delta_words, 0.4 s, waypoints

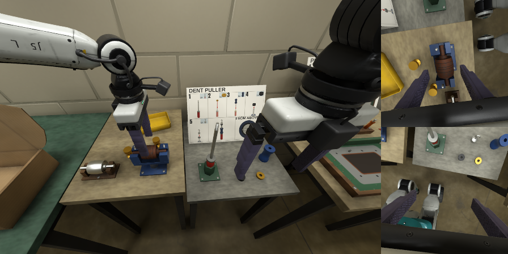R 174 262 149, 0 100 0, 99 0 12, 128. L -144 330 280, 0 100 0, 8 0 -100, 72. Base. Camera 475, 0 68 73, 100 0 0

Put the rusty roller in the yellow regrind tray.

R right 0 L down 51 near 1 tipaway 0 B500500500
